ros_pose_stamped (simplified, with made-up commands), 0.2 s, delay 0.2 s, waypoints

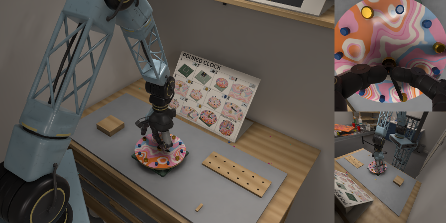R 510 331 939, 1 0 -100, -9 100 0, 6, tips 0 -17 158, 30 98 175, 0 12 160, -30 96 176. Camera 164 -515 1778, 32 74 -59, 92 -39 2
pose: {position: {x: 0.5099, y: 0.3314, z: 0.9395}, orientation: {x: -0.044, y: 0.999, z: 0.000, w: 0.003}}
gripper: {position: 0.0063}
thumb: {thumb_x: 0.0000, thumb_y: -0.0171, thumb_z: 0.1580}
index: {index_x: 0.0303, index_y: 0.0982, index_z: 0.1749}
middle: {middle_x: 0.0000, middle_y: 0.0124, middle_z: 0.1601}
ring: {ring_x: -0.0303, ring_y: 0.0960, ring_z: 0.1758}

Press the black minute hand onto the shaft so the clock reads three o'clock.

pose: {position: {x: 0.5102, y: 0.3316, z: 0.9320}, orientation: {x: -0.045, y: 0.999, z: 0.000, w: 0.002}}
gripper: {position: 0.0000}
thumb: {thumb_x: 0.0000, thumb_y: -0.0043, thumb_z: 0.1502}
index: {index_x: 0.0303, index_y: 0.0952, index_z: 0.1759}
middle: {middle_x: 0.0000, middle_y: -0.0068, middle_z: 0.1494}
ring: {ring_x: -0.0303, ring_y: 0.0949, ring_z: 0.1766}
